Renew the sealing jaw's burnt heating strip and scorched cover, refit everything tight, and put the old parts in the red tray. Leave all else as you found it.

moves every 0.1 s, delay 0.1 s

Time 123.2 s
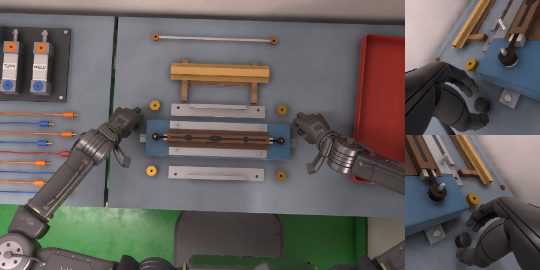C584 R569801286500600500453500588035t513516604i520563605m505563605r492534555l482533550e642734230 L450801290500600500448500415033t513483604i520439605m506437605r492466556l482467550e397743209

R467456496500508500500e480471520 L526457486500496500500t500501500i500499500l500500501
R456465495500511500500e468471532 L532465482500495500500r500500501l500500501
R445478494500513500500e455475544 L536476481500495500500
R437490493500516500500e442480552 L532487483500495500500
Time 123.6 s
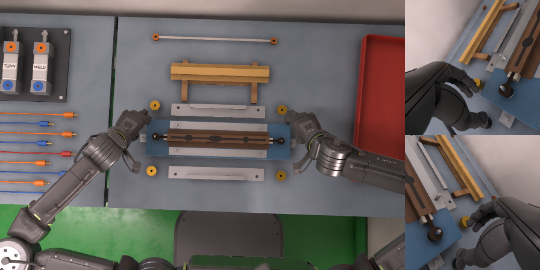C584 R558788285500600500462500592035t513516604i520563605m505563605r492534555l482533550e637725235 L458788285500600500452500412031t513482604i520439605m506438605r491466556l482467550e397741209

R430497492500517500500e428484555 L524495487
R427500491500518501500e417480549 L514498492
R425500491501518501500e406470538 L507499495
R428500491501518501500e399463523
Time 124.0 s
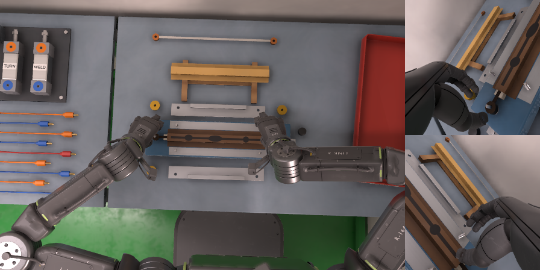C584 R535786283500600499480501598035t513516604i520563605m505563605r492534555l482533550e615719252 L466786282500600500455500411032t513483604i520438605m506438605r492466556l482467550e398739212

R431501491501517500500e402469513
R443508492501514500500e419486508
R458518494500511501500e440504508
R475523496
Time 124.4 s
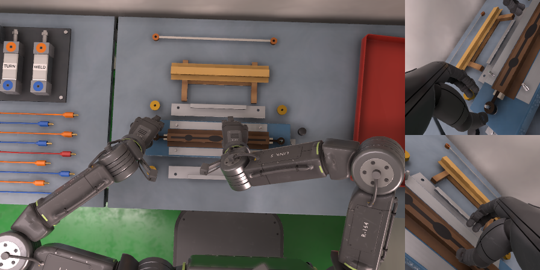C584 R513788280501600500499500600035t513516604i520563605m505563605r492534555l482533550e584709258 L466786281500600500455500411032t513483604i520438605m506438605r492466556l482467550e398739212

R489523498500503501500
R497517499
hold
hold
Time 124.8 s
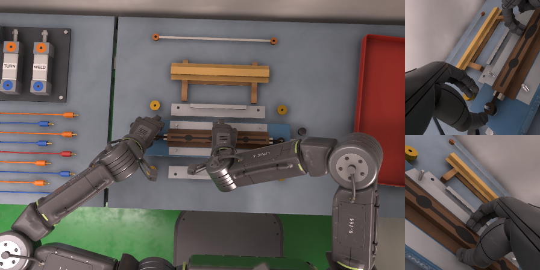C584 R509795280500600500503500600035t513516604i520563605m505563605r492534555l482533550e574713261 L466786281500600500455500411032t513483604i520438605m506438605r492466556l482467550e398739212

hold
Rt500504500i500496500m500495500
hold
Rt500504500i500496500m500495500
